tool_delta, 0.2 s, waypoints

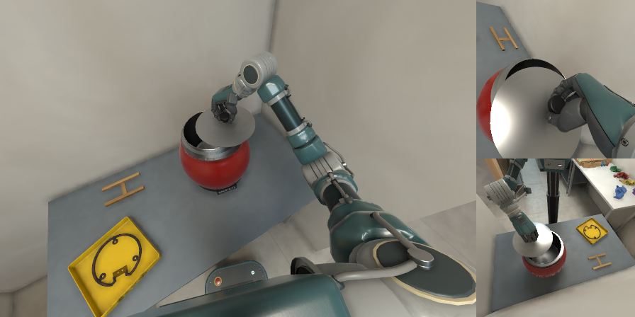R -45 436 461, 1 100 0, -87 1 49, 24, tips 15 29 123, 22 69 125, 4 67 125, -13 63 122, -27 66 109. Base. Head -12 56. Camera 817, 0 83 56, 100 0 0

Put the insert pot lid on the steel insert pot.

R514543498500500495485t503523492i499484495m500494498r500500500l500500500
